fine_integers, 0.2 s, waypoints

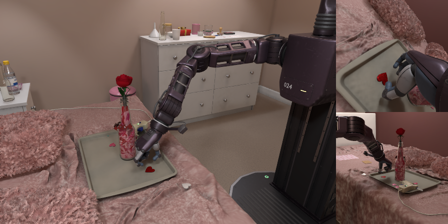R 643 -89 27, 2 1 -100, 98 22 2, 24, tips 13 14 90, 13 65 91, 5 36 63, -9 34 56, -18 33 50. Camera 861 524 514, -39 -82 -42, -91 42 1
64312,-8890,2682,19613,24420,274,2441,1286,1354,9019,1327,6475,9148,546,3636,6254,-853,3394,5601,-1813,3278,5047

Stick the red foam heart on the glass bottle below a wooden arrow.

64372,-8785,880,19467,24511,248,2465,1289,1267,9048,1313,6486,9150,547,3632,6182,-857,3399,5624,-1783,3237,5026
